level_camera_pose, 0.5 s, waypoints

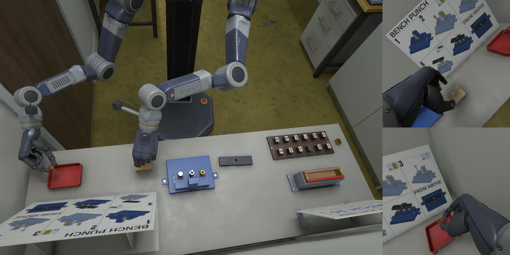R -416 809 265, 60 65 -45, -60 0 -80, 5, tips 15 32 124, 16 58 125, 7 46 63, -10 43 56, -22 42 51. L -115 806 309, -7 100 1, 12 0 99, 29, tips 15 -17 124, 15 -78 125, 6 -44 74, -10 -40 66, -21 -39 59. Base. Camera 900, 7 88 47, 100 -7 0
R396702316560565455440500420005t500500500i500500500m500500500r500500500l500500500 L471702327493600501512500599029t500500500i500500500m500500500r500500500l500500500 B500500500

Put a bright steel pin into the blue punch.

R397702316560566455440500420000t503512497i502489496 L471701327493600501512500599029t499500500i500500499m500500499l499500499
